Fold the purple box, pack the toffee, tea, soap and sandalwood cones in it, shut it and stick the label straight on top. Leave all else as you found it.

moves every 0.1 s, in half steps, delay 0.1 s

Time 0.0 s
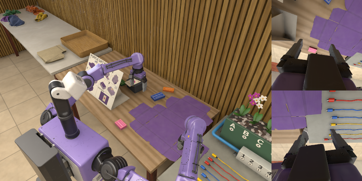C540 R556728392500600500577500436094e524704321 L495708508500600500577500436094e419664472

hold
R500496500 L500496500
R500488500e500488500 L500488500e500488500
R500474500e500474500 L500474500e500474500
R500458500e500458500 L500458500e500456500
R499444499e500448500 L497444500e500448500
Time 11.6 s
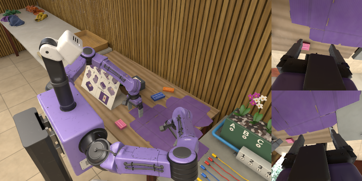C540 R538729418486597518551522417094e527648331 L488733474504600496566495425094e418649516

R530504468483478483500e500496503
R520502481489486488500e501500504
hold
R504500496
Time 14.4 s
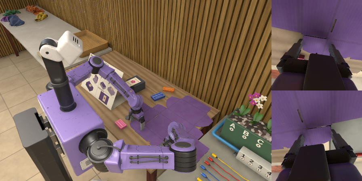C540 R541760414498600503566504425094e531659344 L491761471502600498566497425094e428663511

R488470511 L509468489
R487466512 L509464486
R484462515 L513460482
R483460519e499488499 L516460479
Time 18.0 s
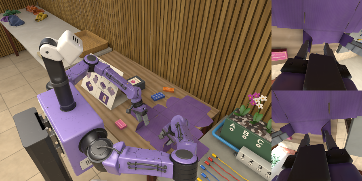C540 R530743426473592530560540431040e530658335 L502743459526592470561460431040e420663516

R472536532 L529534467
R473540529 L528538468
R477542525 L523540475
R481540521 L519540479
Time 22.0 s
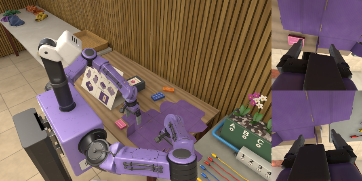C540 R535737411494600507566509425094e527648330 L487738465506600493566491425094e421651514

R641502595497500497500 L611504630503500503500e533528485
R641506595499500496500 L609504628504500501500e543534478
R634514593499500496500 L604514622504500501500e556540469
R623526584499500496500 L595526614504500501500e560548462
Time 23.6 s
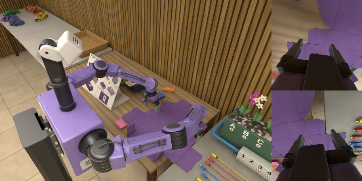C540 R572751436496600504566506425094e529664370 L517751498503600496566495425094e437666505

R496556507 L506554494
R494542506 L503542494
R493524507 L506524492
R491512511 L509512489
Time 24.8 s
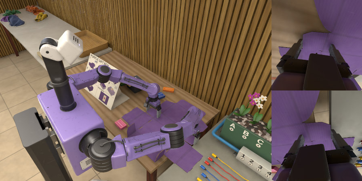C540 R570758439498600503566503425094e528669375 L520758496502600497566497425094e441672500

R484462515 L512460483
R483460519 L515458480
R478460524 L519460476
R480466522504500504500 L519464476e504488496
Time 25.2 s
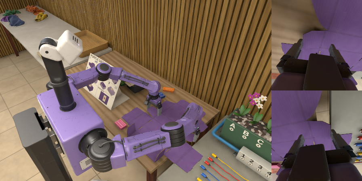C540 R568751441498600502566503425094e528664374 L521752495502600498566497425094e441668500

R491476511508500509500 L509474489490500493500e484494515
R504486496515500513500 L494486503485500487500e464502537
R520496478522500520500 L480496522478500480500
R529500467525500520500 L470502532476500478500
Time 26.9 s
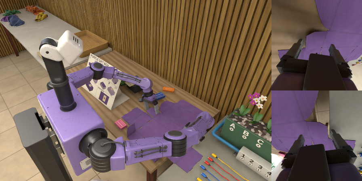C540 R571756438480595522563530428094e529672368 L519756498520595477563470429094e429674510

R484472515 L514472483
R484456518 L516456482e501484499
R480448522501500501500e504472490 L519448476
R472446532503500503500e502474490 L526444467497500497500
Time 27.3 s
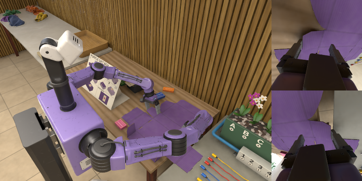C540 R569752440480595522563530428094e530669368 L521752495520595477563470429094e431672509

R467446538504500504500 L533446462
R461450543504500504500 L538452455496500496500
R458458546506500506500 L541460453494500494500
R465474539508500506500 L535474461493500493500
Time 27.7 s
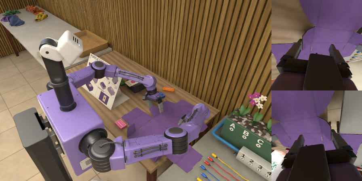C540 R565744445479595524562532429094e530666367 L525744490521595476563468429094e433669507

R475492529510500507460 L526490472492500491460
R484508518511500509460 L516508482489500491460
R487522515511500512460 L513522485487500490460
R481530521 L519528479490500493474
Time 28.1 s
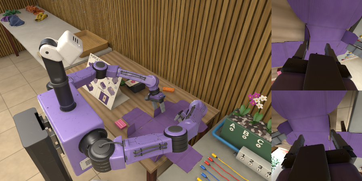C540 R560742451476593528561537430094e530665368 L530742485525593472561463430054e435669505

R473534529 L526532472
R470536535503500500460 L529536467
R471538531503500500474 L528538468
R477540525 L522540474
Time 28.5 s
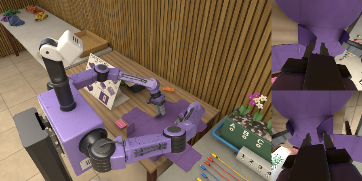C540 R556747455472591531560542432030e528670372 L534747480527591468560458432028e439674501

R481540521500500500500 L519540479
R487538515 L513536485
R491530511 L509532489
R494520506 L504520493
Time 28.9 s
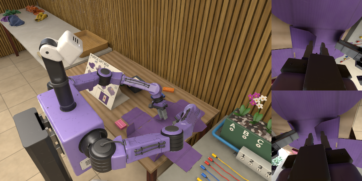C540 R553753458472591531560542432028e527672375 L537753477527591468560458432028e442677497

R499508501 L501508499
R506480492496500496500e504490490 L494480506506500503500e497490508
R514454483492500491500 L486454517510500507500
R529438467483500486500 L471440533517500514500
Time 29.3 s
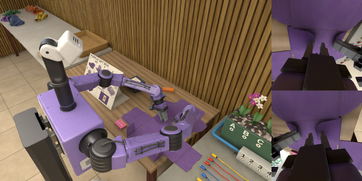C540 R553755459472591531560541432028e527673375 L537755477527591469560459432028e443678496

R541438453478500480500 L459438547522500520500
R554454437471500475500 L445454561528500526500
R559466429468500472540 L436466569532500528540e488450520
R554460426474500478540 L431460564525500523540e474450531
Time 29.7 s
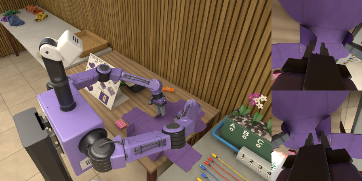C540 R560745451484597519564525427028e529663372 L530745484517597481564475427030e440668501

R540446423485500487540 L427446551517500514540
R525450399490500493534e515454411 L402450539510500510526
R511466370492500494500e514460381 L372466529508500509500
R503486347492500494500e507470360 L347486522507500507500
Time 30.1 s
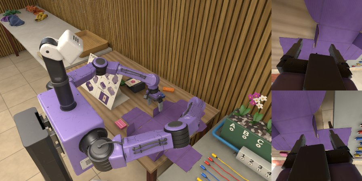C540 R566738437492599510565513425094e531655360 L518738493509599491566487426094e431659510

R499498340492500494500e500480361 L338498519507500507500
R497516344493500496500 L341516519505500509500
R497534361493500496500 L358534517505500509500e393500542
R498552400 L397552511e430514525
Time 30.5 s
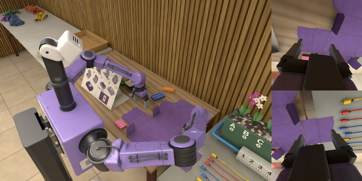C540 R567737415495600506566508425094e531652343 L496737496506600495566492425094e416655518

R500560442 L439560506e467522512
R501548475 L473548504e490516504
Le499512501
R500512497
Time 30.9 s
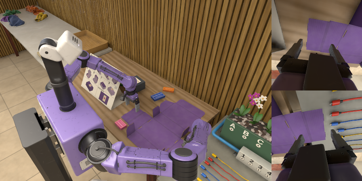C540 R566745402496600504566505425094e529655334 L483745497504600496566495425094e407657521

hold
L499500499
hold
R499514504 L500514500
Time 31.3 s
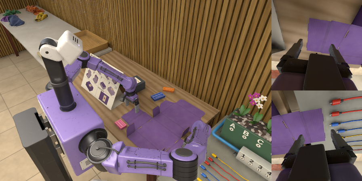C540 R566747402496600504566505425094e530656335 L483747498504600496566495425094e407658521

R494538508 L499540501
R491558511 L497560500
R491566511 L501568499
R493560510e502516520 L504560496e517532495
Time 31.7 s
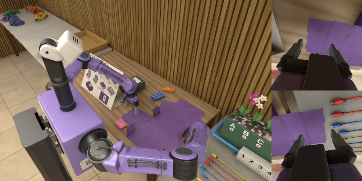C540 R565753403496600504566505425094e530658338 L482753498503600496566495425094e409661521

R493548507e505522520 L504548493
R491532508e503518511 L507532490
R488518511 L509516489
R488508514 L512508486
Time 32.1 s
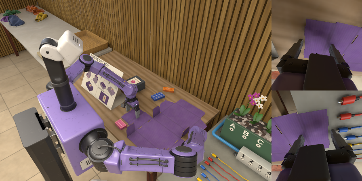C540 R564760404496600504566505425094e531661340 L483760497503600496566495425094e411664520

R487502515 L513504485
R488500514 L513500485
R490494513 L512494489
R490486513 L513486488
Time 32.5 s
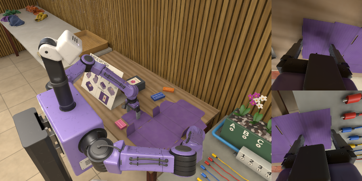C540 R563761406497600503566504425094e531661341 L484761496502600498566497425094e414664519

R488478514 L510478487
R487470515 L510470485
R484464518506500506500 L513462482494500494500e490494504
R481456521511500509500 L517454478489500491500
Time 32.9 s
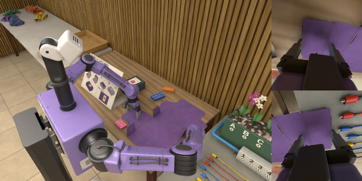C540 R563757406498600502566503425094e531658341 L485758496502600498566498425094e414662519

R478452524515500513500 L520450475483500486500
R474450528519500517500 L525448471479500481500
R472452532522500520500 L528450465478500480500
R478464524522500520500 L520460475478500480500
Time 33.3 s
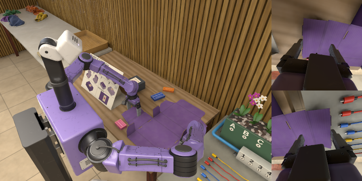C540 R562750408495600506565508425094e530656338 L486751494506600494566492425094e411661520

R496482504518500516500 L506478492482500484500
R514504483515500513500e496522473 L486500514483500488500
R530516465512500513500e495528472 L470514532485500490500
R533516462510500510500 L467516535489500491500
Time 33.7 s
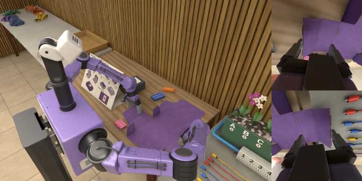C540 R561746409487598515565520426094e530657335 L487746493513598486565480426094e405660522

R522510474 L475512526
hold
hold
hold
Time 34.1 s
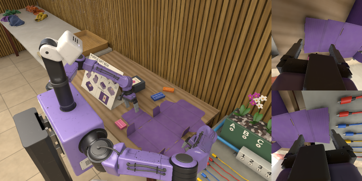C540 R565748404483597519564525427094e529660332 L483748497517597481564475427094e398663523

hold
R504518499506500503500 L499516501496500496500
R506534497510500507500 L499534504492500491500
R503544500511500509500 L501544501489500491500
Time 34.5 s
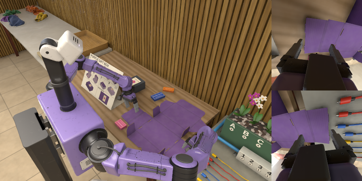C540 R565748404482597519564526427094e529660332 L483748497517597480564474427094e398663523

R500542506511500509500 L506544497489500491500
R493530510 L510530490
R487514512 L513514485
R484488515 L514486483e507502499
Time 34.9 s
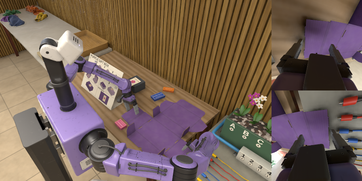C540 R565755405478594525562533429094e530664333 L484755497521594475562467429094e397667523

R486464517 L514464483
R481436521e497476489 L517438478
R471418531e496468487 L526418469
R462408542e496464490 L536406457
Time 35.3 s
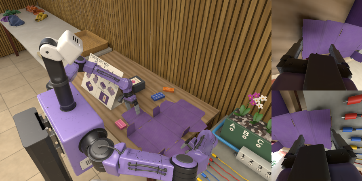C540 R563751407478594525562533429094e529662333 L485751495522594475562467429094e398666523

R455404551e497464497 L546402447
R446408560 L554406437499500499500
R442416564 L556416435
R444430563 L554430437
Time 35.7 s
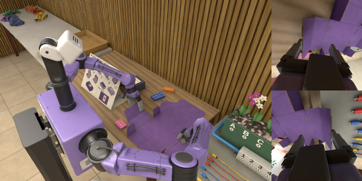C540 R557736414478594525562533429094e529656332 L492736488522594475562467429094e402660522

R451446556500500503460 L549446444499500499460
R455462551504500504460 L546462450496500496460e546488484
R455474551507500507471 L546474450493500493460e541500485
R445486561510500510500 L554486440490500490500e541510485
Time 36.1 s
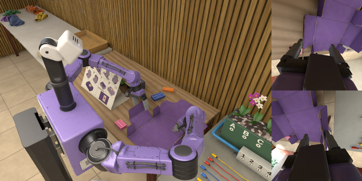C540 R549726423478594525562534429054e529651335 L500727478522594474562466430094e411654519

R436496569511500512500 L562496429489500488500e553518480
R433510575 L567510425
R438520571507500504500e508510545 L564520428493500496477
R454520553 L548520446
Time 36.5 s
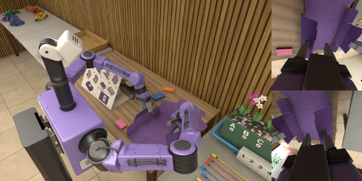C540 R539725434473591530560540431045e530651340 L509725468527592470561460431054e419656516

R475512526 L523512472
R516492482 L484494518
R551478440500500500500 L446478560
R581482408496500496500 L418480593504500501500e404488545
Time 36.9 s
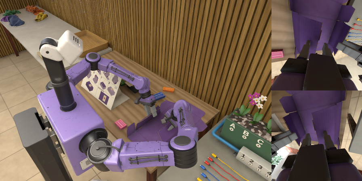C540 R534727439472591531560542432045e531652344 L514727462527591468560458432045e425657513

R594498390492500494500 L402496608508500506500e394494543
R603528382489500491500 L393528617511500509500e396506536
R604544383489500491500 L396546617511500512500e400514529
R587518403486500488500 L413518597512500513500e423502518
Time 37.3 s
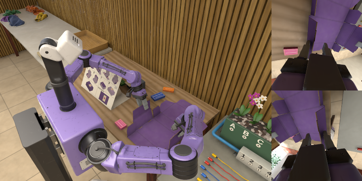C540 R548726424475592529561538430045e529652334 L500726478526592472561461431045e409656520

R562472429483500486500 L436472569515500516500e452480508
R536432457476500478500 L461432540524500522500
R519420476471500475500e493456504 L478420521529500527500
R507438490476500478500 L490438510525500523500
